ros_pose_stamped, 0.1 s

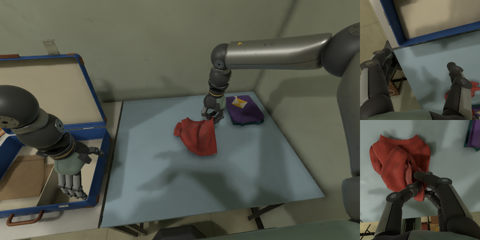R 590 -210 891, 0 -1 -100, -8 -100 1, 1, tips 0 -3 142, 23 -4 142, 0 16 148, -23 5 145. L 369 265 931, 0 0 -100, 95 -30 0, 122, tips 0 71 145, 23 -69 147, 0 -69 147, -23 -69 147. Base. Head -7 49. Camera 133 -9 1429, 65 -8 -75, -12 -99 0
right_pose: {position: {x: 0.5901, y: -0.2100, z: 0.8908}, orientation: {x: 0.999, y: -0.039, z: -0.002, w: 0.005}}
right_gripper: {position: 0.0011}
right_thumb: {thumb_x: 0.0000, thumb_y: -0.0030, thumb_z: 0.1420}
right_index: {index_x: 0.0230, index_y: -0.0036, index_z: 0.1417}
right_middle: {middle_x: 0.0000, middle_y: 0.0157, middle_z: 0.1485}
right_ring: {ring_x: -0.0230, ring_y: 0.0053, ring_z: 0.1451}
left_pose: {position: {x: 0.3687, y: 0.2651, z: 0.9309}, orientation: {x: 0.807, y: 0.590, z: 0.001, w: 0.000}}
left_gripper: {position: 0.1224}
left_thumb: {thumb_x: 0.0000, thumb_y: 0.0707, thumb_z: 0.1451}
left_index: {index_x: 0.0230, index_y: -0.0691, index_z: 0.1471}
left_middle: {middle_x: 0.0000, middle_y: -0.0694, middle_z: 0.1469}
left_ring: {ring_x: -0.0230, ring_y: -0.0692, ring_z: 0.1467}
base: {forward: 0.0000, left: 0.0000, turn_left: 0.000}
head: {pan: -0.120, tilt: 0.851}

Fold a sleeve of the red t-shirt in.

right_pose: {position: {x: 0.5851, y: -0.2108, z: 0.8969}, orientation: {x: 0.999, y: -0.034, z: -0.003, w: 0.006}}
right_gripper: {position: 0.0000}
right_thumb: {thumb_x: 0.0000, thumb_y: 0.0124, thumb_z: 0.1327}
right_index: {index_x: 0.0230, index_y: -0.0030, index_z: 0.1417}
right_middle: {middle_x: 0.0000, middle_y: -0.0038, middle_z: 0.1409}
right_ring: {ring_x: -0.0230, ring_y: -0.0032, ring_z: 0.1410}
left_pose: {position: {x: 0.3685, y: 0.2651, z: 0.9309}, orientation: {x: 0.807, y: 0.590, z: 0.001, w: 0.000}}
left_gripper: {position: 0.1229}
left_thumb: {thumb_x: 0.0000, thumb_y: 0.0708, thumb_z: 0.1451}
left_index: {index_x: 0.0230, index_y: -0.0683, index_z: 0.1471}
left_middle: {middle_x: 0.0000, middle_y: -0.0686, middle_z: 0.1470}
left_ring: {ring_x: -0.0230, ring_y: -0.0685, ring_z: 0.1468}
base: {forward: 0.0002, left: -0.0002, turn_left: 0.000}
head: {pan: -0.119, tilt: 0.849}
